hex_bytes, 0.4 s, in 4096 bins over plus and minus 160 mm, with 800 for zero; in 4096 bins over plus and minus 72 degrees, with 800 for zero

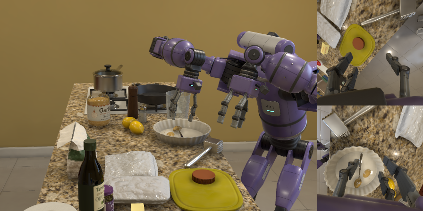R 108 532 1666, -19 97 -13, -97 -21 -12, 68. L 277 472 1404, -27 94 -22, 55 33 77, 96. Camera 660, 1 28 96, 100 -2 0

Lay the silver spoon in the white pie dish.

A139296537618998117408018008008008008003F4
